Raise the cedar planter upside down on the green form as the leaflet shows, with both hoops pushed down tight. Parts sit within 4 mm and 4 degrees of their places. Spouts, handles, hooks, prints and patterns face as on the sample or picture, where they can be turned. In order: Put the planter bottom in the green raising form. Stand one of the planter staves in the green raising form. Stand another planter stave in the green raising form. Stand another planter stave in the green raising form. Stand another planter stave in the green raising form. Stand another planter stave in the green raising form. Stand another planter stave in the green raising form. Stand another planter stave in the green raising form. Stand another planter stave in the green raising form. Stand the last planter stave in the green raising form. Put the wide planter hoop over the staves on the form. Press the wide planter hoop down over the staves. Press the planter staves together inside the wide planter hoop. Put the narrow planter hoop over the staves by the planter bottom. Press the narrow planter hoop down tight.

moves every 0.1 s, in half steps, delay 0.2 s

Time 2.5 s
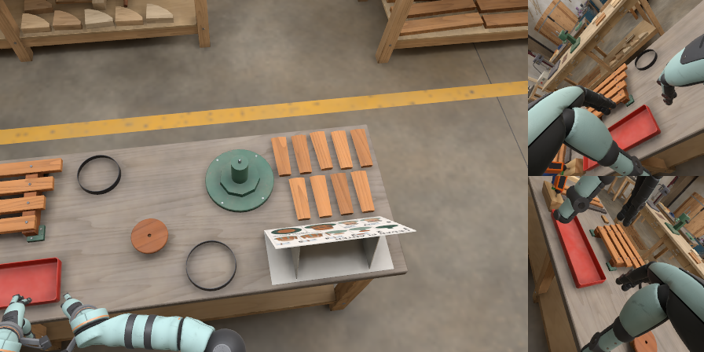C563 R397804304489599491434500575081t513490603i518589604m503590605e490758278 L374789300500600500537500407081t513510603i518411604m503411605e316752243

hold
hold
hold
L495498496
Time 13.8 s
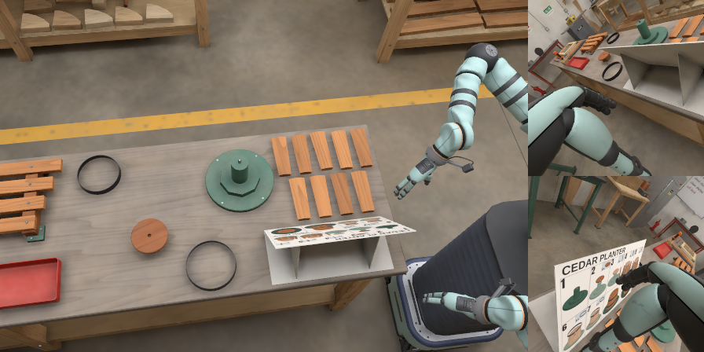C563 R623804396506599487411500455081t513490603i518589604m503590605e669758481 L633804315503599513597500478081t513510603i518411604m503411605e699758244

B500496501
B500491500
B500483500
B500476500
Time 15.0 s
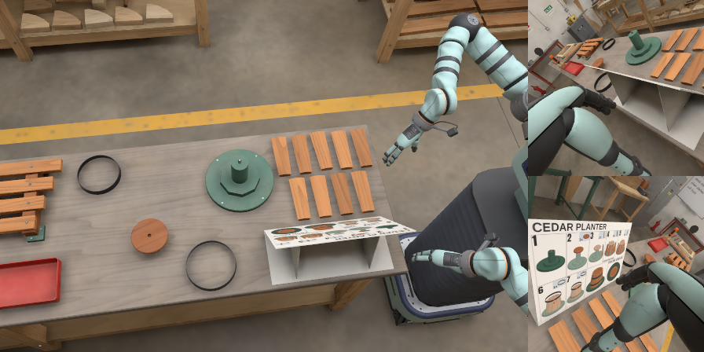C563 R617804430506599488411500453081t513490603i518589604m503590605e663758520 L628805349503599514598500479081t513510603i518411604m503411605e695758283

B500432499
B500431500
B500430500
B500430499
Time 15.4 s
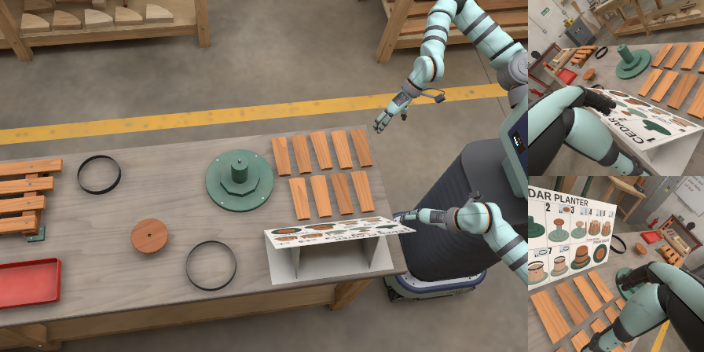C563 R613804461506599487411500454081t513490603i518589604m503590605e659758550 L624804379503599513598500479081t513510603i518411604m503411605e691758313

B500431499
B500433500
B500435500
B500438499
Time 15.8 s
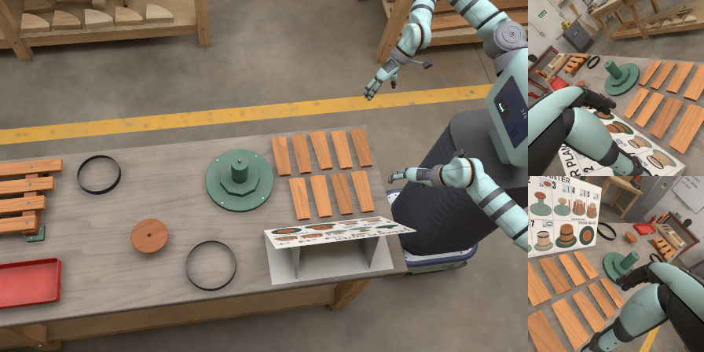C563 R609804492506599487411500454081t513490603i518589604m503590605e655758581 L620804410503599513598500479081t513510603i518411604m503411605e686758343

B500441499
B500446500
B500452500
B500458500
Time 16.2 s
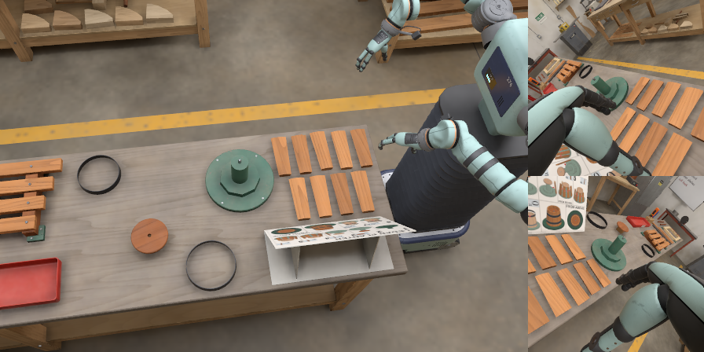C563 R605804519506599487411500454081t513490603i518589604m503590605e652758607 L616804437503599513598500478081t513510603i518411604m503411605e683758370

B500463500
B500470500
B500477500
B500484500
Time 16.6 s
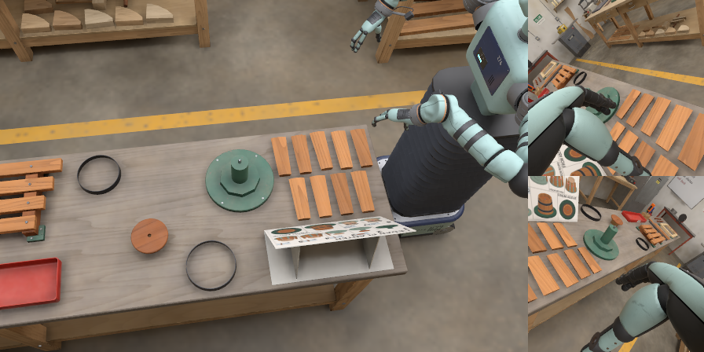C563 R603804537506599487411500454081t513490603i518589604m503590605e649758623 L614804455503599513598500478081t513510603i518411604m503411605e681758386

B500491500
B500497501
B500497505
B500493512
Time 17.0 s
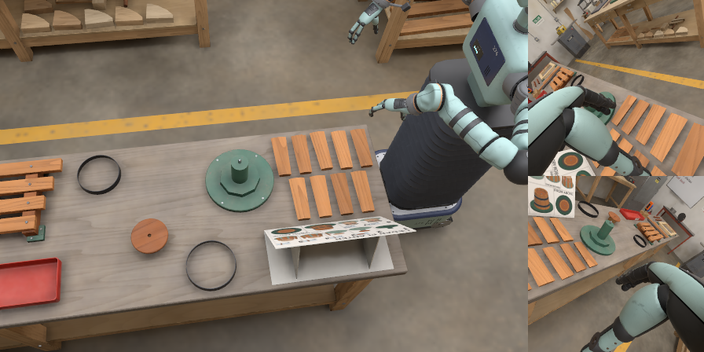C563 R602804543506599487411500454081t513490603i518589604m503590605e649758628 L613804462503599513598500478081t513510603i518411604m503411605e680758391

B500487519
B500483525
B501479532
B501475538
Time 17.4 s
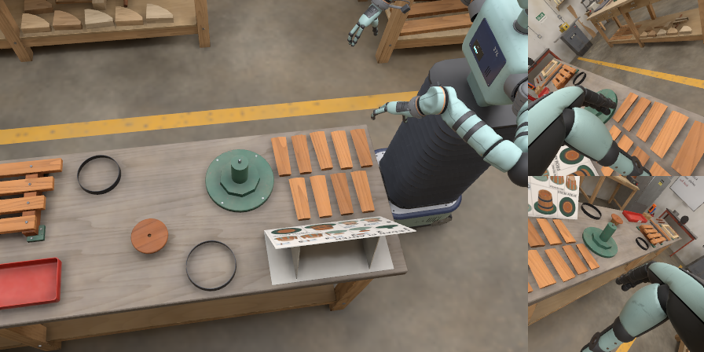C563 R601804540507599488413500450081t513490603i518589604m503590605e642758629 L615805459503599514599500483081t513510603i518411604m503410605e686758394

B501470544
B501467550
B502464555
B502461559
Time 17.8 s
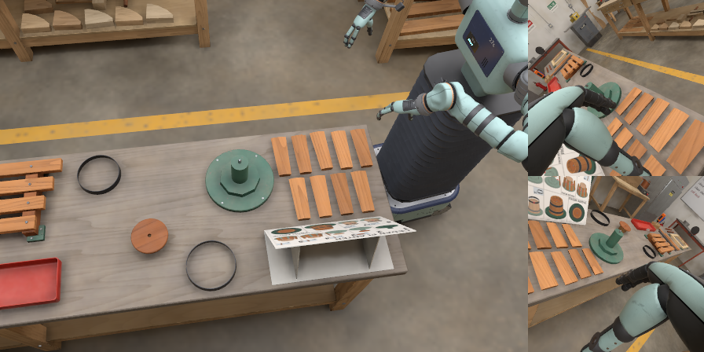C563 R596804538508599489420500440081t513490603i518589604m503590605e625758630 L620805459501599514600500495081t513510603i518411604m503411605e700758403

B502457564
B503455568
B503452572
B503450575
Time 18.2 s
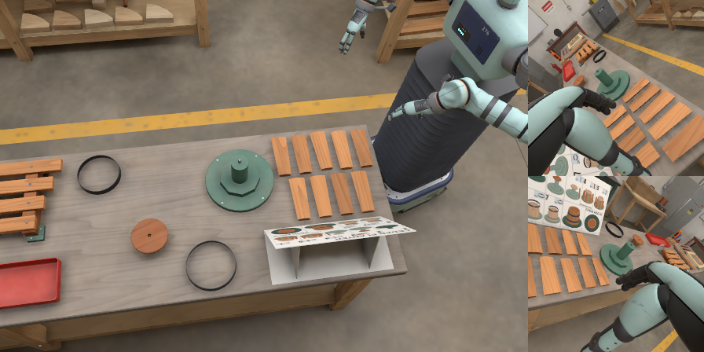C563 R590804533510599491433500426081t513490603i518589604m503590605e600758628 L629805460498599514599500514081t513510603i518411604m503411605e718758420

B504449578
B504448580
B504446581
B504446582
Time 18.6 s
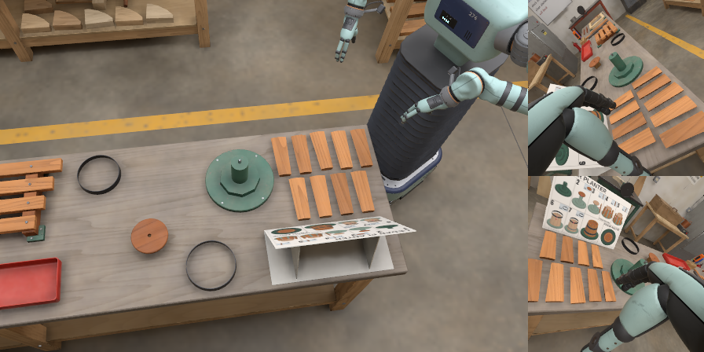C563 R584804524512599493452500412081t513490603i518589604m503590605e571758619 L639804463495599513593500537081t513510603i518411604m503411605e735758446

B504445583
B504445582
B504446582
B504447581
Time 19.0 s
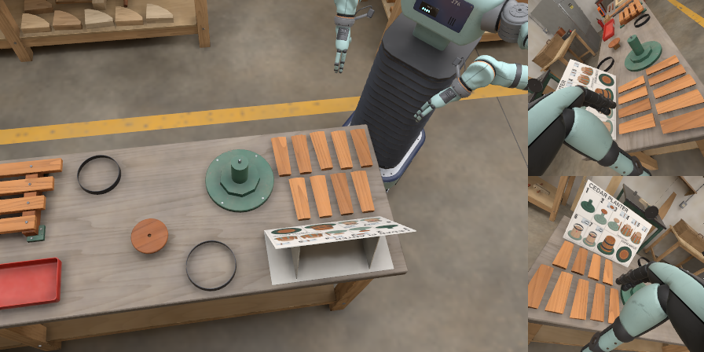C563 R580804514514599497476500403081t513490603i518589604m503590605e543758603 L648804468492599511581500559081t513510603i518411604m503411605e746758476

B504447579
B504449577
B504451574
B503453571
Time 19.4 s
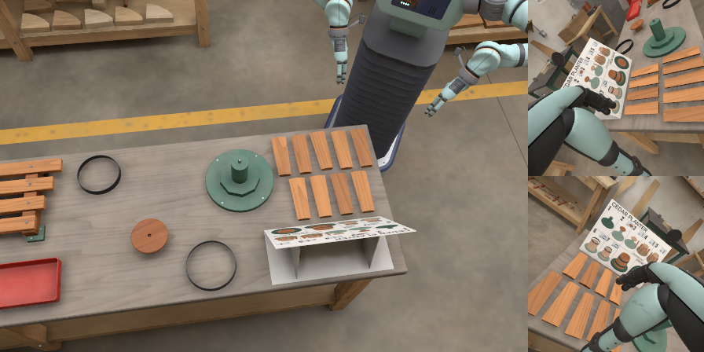C563 R578804503514599500501500400081t513490603i518589604m503590605e521758580 L656804476489599509563500577081t513510603i518411604m503411605e749758507

B503455567
B502458563
B502462558
B502465553
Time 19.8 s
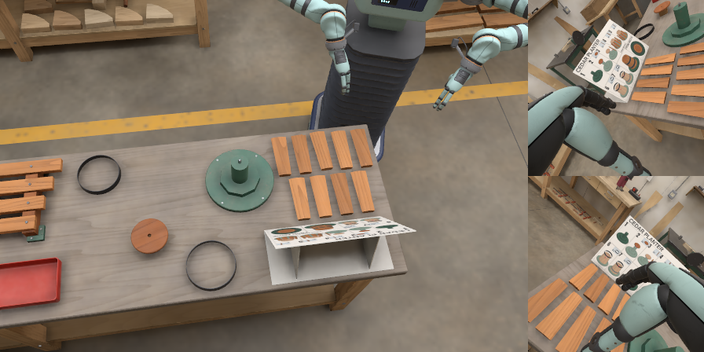C563 R579804493514599503522500403081t513490603i518589604m503590605e507758557 L661804483488599506545500589081t513510603i518411604m503411605e745758533

B502468548
B501472543
B501476537
B501480530
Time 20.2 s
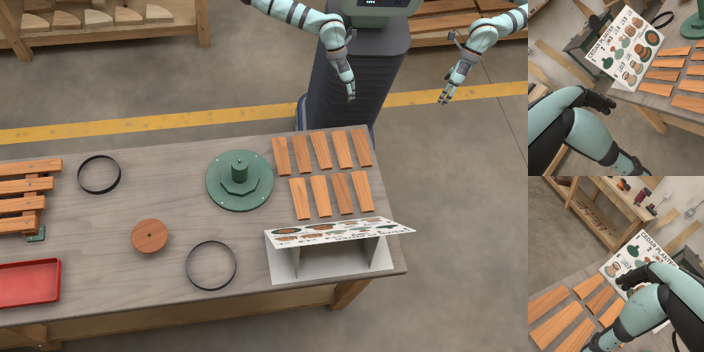C563 R581804487513599505538500407081t513490603i518589604m503590605e501758539 L664804490487599504531500595081t513510603i518411604m503411605e739758552

B500484524
B500489517
B500493510
B500496504
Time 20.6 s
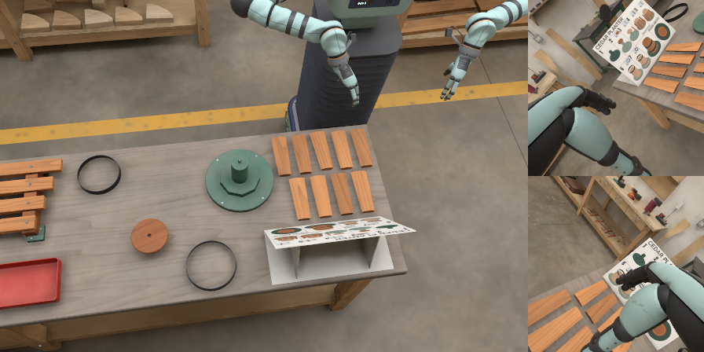C563 R583804483513599506546500411081t513490603i518589604m503590605e498758529 L665804493487599503522500598081t513510603i518411604m503411605e735758560

B500494501
B500485500
B500474500
B500463500
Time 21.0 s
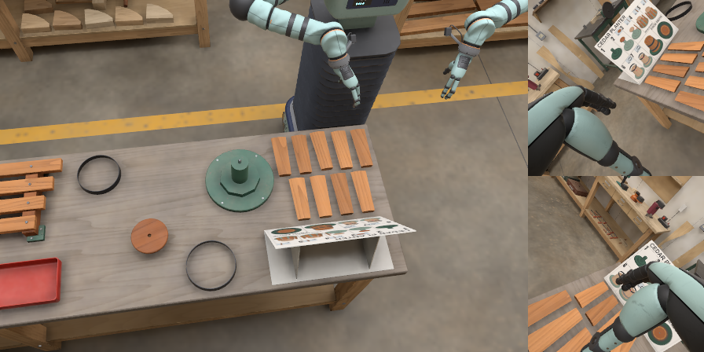C563 R583804482512599506547500412081t513490603i518589604m503590605e495758528 L665805494486599503521500598081t513510603i518411604m503411605e732758561

B500454500
B500446500
B500441500
B500437500
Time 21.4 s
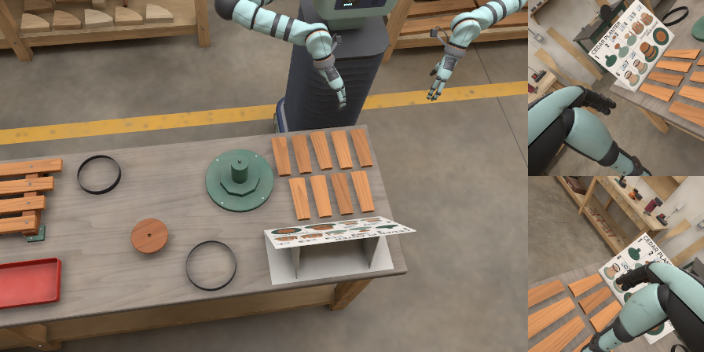C563 R564804480512599506547500412081t513490603i518589604m503590605e475758526 L646804491486599503521500598081t513510603i518411604m503411605e712758557

B500436500
B500436501
B500437501
B500441500
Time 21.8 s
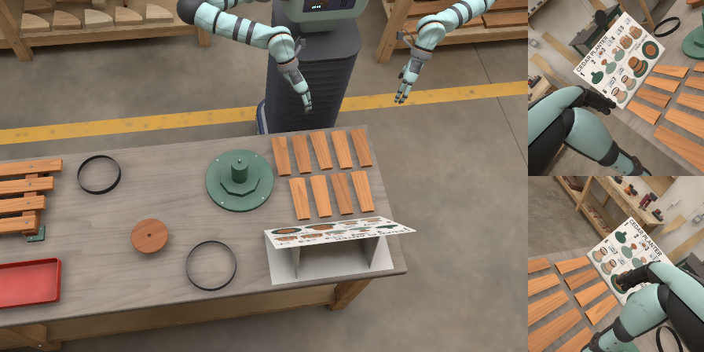C563 R537804476513599506547500412081t513490603i518589604m503590605e448758521 L619805487487599503521500598081t513510603i518411604m503411605e685758554

B500447500
B500455500
B500464500
B500474500
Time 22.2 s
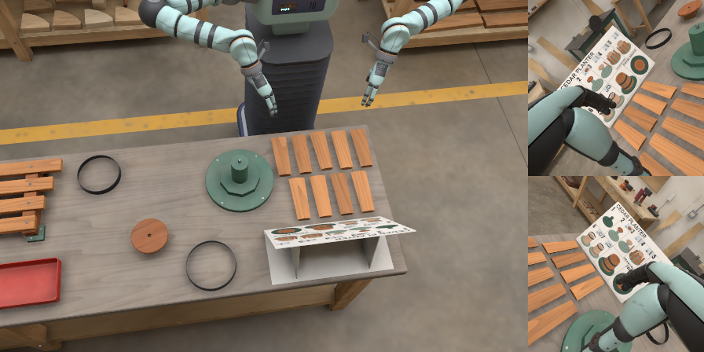C563 R511804472513599507547500412081t513490603i518589604m503590605e424758518 L592804483487599503521500598081t513510603i518411604m503411605e661758551

B500484500
hold
hold
B500500500
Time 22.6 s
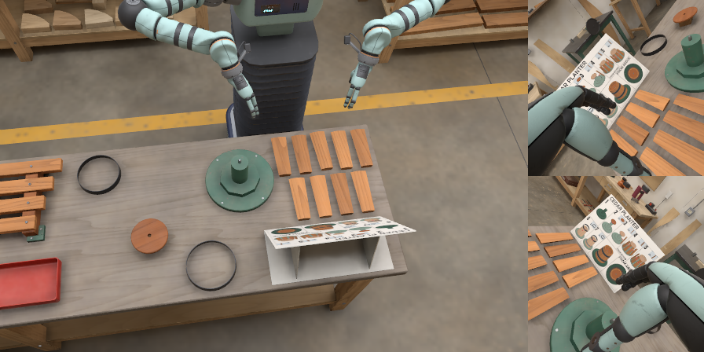C563 R501804471513599507547500412081t513490603i518589604m503590605e417758516 L583804482487599503521500598081t513510603i518411604m503411605e653758550

B501496500
B502489500
B503480500
B505471500
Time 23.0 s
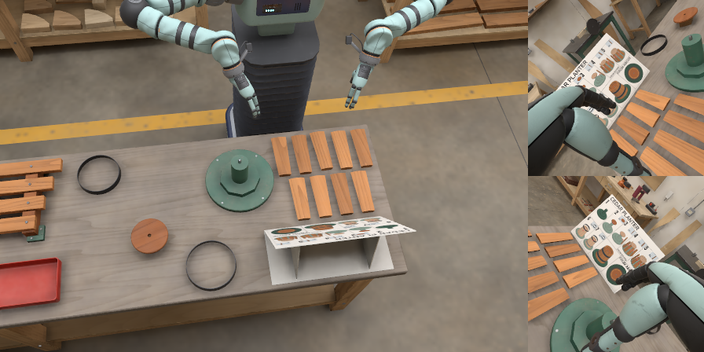C563 R503804471512599506547500412081t513490603i518589604m503590605e414758516 L584805482486599503521500598081t513510603i518411604m503411605e651758549

B507462500
B509454501
B510448501
B511443500
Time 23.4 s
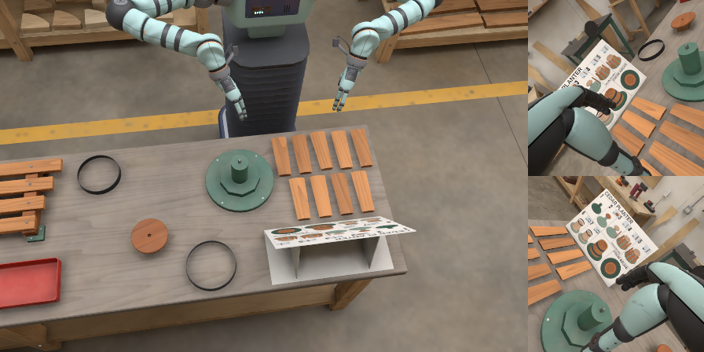C563 R488804466512599506547500412081t513490603i518589604m503590605e399758511 L569804477486599503521500598081t513510603i518411604m503411605e635758543

B511439500
B512436500
B512434500
B512434500
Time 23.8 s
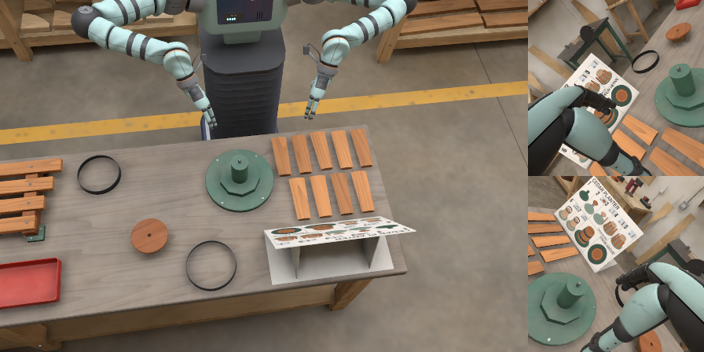C563 R463804457512599507547500412081t513490603i518589604m503590605e373758502 L544805469486599503520500598081t513510603i518411604m503411605e610758535

B512435501
B512438501
B511443500
B509448500
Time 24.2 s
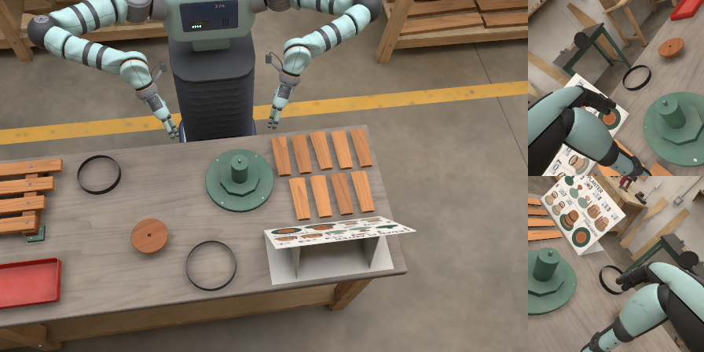C563 R434804447513599507547500412081t513490603i518589604m503590605e345758492 L516804459487599503520500598081t513510603i518411604m503411605e582758526

B508454500
B507462500
B506470500
B504479500
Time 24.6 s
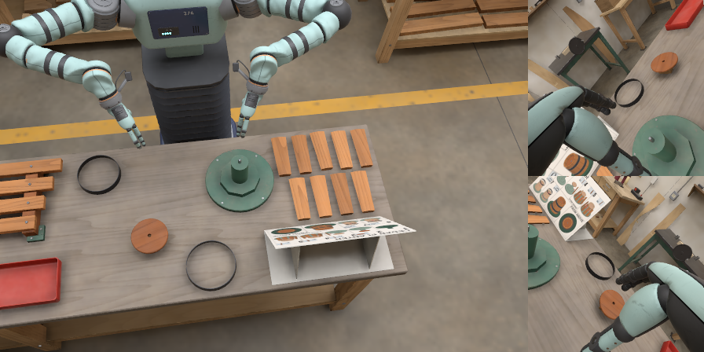C563 R413804440513599507547500412081t513490603i518589604m503590605e326758485 L494804452487599503520500598081t513510603i518411604m503410605e563758520

B502489500
hold
hold
hold
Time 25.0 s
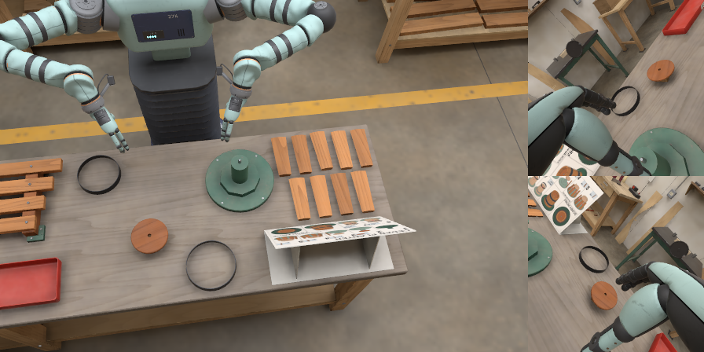C563 R405804437513599507547500412081t513490603i518589604m503590605e320758483 L486804449487599503520499598081t513510603i518411604m503411605e557758518

hold
hold
hold
R497506500e501514496 L497506500e501514496
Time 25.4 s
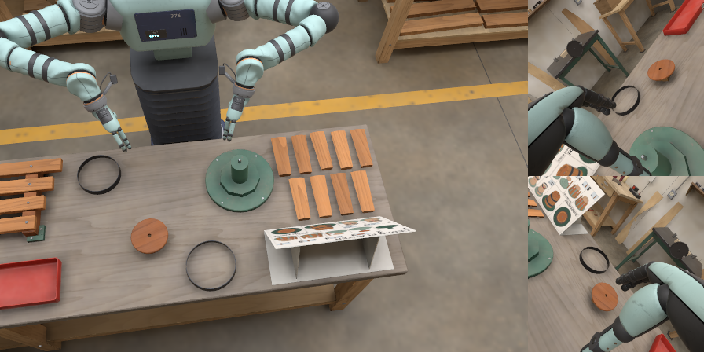C563 R407804438512599506547500412081t513490603i518589604m503590605e320758483 L488805450486599503520500598081t513510603i518411604m503410605e557758517

R500520503e501534493 L500520503e502534494
R503536503e499552492 L503536503e504550493
R503548500e499562489 L504548501e505562491
R501552498e499562489 L500552500e506564489
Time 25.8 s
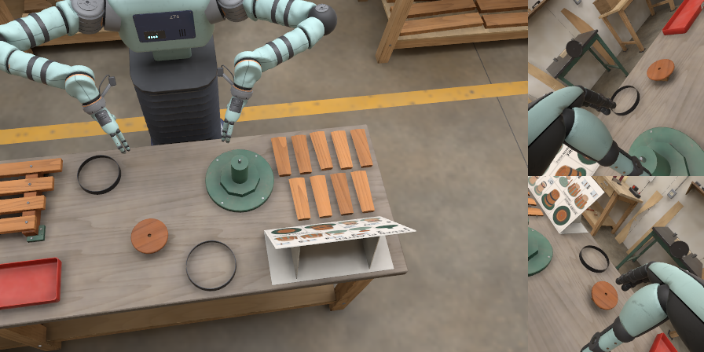C563 R406808438512599507547500412081t513490603i518589604m503590605e320765482 L487808449487599503520500598081t513510603i518411604m503411605e557765516

R499550502500500500500e499560489 L497550500500500500500e505560488
R499546504e498556490 L497546503e505556491
R499540504e499552489 L499540504e505552491
R499534504e498550490 L502534504e505548491
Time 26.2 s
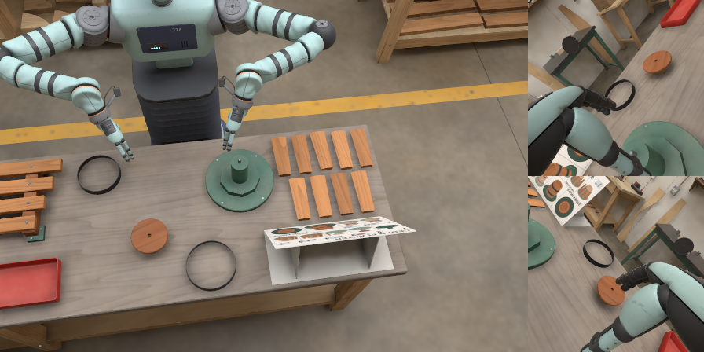C563 R406820437512599507547500412081t513490603i518589604m503590605e319778480 L488821449487599503520499598081t513510603i518411604m503410605e559778514

R499532504e498548490 L502532504e505548491
R500522503e498544490 L499524504e505544491
R500506503e501528493 Le502524494
L499496504
